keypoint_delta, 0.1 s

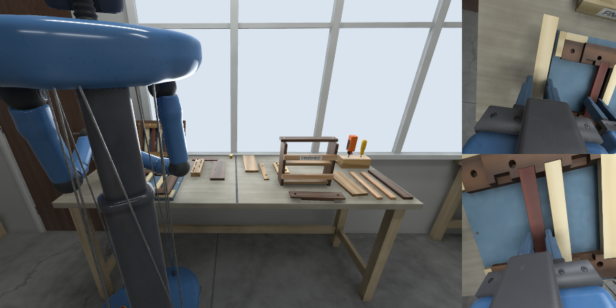R -548 609 1058, 0 95 31, 100 0 -1, 27. L -738 535 1111, 0 95 31, 100 0 -1, 27. Base. Camera 648, 0 38 92, 100 0 0

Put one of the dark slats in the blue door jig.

R499500500487501500517500500 L500500500473500500527500500 B500500500
